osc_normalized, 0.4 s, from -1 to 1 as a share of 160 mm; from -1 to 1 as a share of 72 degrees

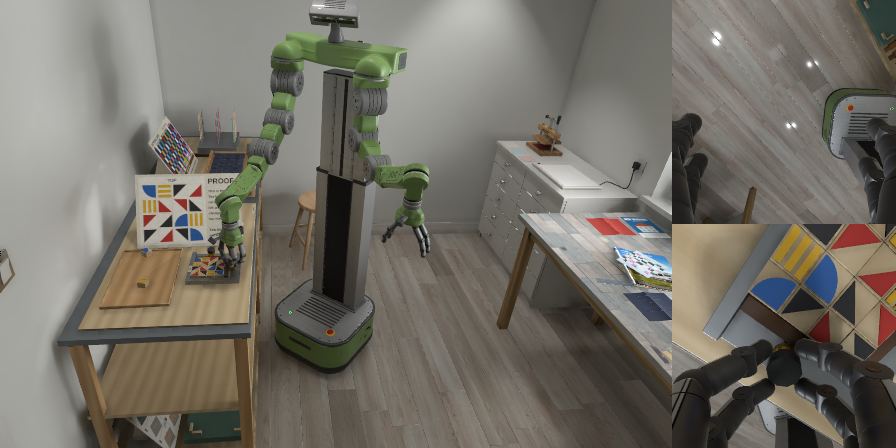R 595 -52 61, 0 0 -100, -19 -98 0, 17, tips 18 -16 147, 18 17 147, -18 16 147, -18 -16 147. L 347 533 244, 0 0 -100, 0 -100 0, 126, tips 18 74 147, 18 -74 147, -18 -74 147, -18 74 147. Base. Camera 1626 1038 1094, -74 -45 -50, -55 83 5

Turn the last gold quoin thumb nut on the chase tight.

[0.001, 0.000, -0.022, -0.003, 0.002, 0.561, 0.97, 0.000, 0.032, -0.009, 0.000, -0.041, -0.012, 0.000, -0.041, -0.012, 0.000, 0.045, -0.018, 0.000, 0.000, 0.000, 0.000, 0.000, 0.000, -1.00, 0.000, 0.000, 0.000, 0.000, 0.000, 0.000, 0.000, 0.000, 0.000, 0.000, 0.000, 0.000, 0.000, 0.000, 0.000]
